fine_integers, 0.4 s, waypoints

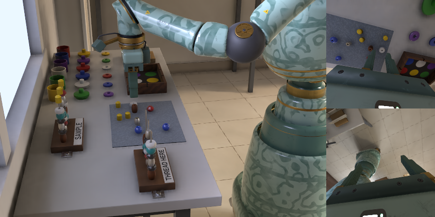R 334 -307 276, 0 0 -100, 0 -100 0, 110. L 557 266 51, 0 0 -100, 12 -99 0, 29. Camera 501 1329 520, -2 -90 -44, -100 2 -1
33419,-30708,27626,31416,-31,-2,11000,55739,26551,5127,-31346,-1886,1,2926

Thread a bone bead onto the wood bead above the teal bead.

33388,-30682,27646,31415,-32,7,11000,55842,26069,4226,-31357,-1869,-105,2926
